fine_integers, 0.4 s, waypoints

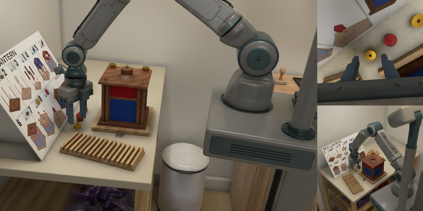R 602 76 42, -1 0 -100, -38 -92 0, 45. Base. Camera 171 1045 619, 14 -89 -44, -98 -20 8
60155,7615,4219,-30806,6116,121,4540,0,0,0

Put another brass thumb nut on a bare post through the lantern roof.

60098,7688,1359,-30796,6143,114,4540,6,-2,-3
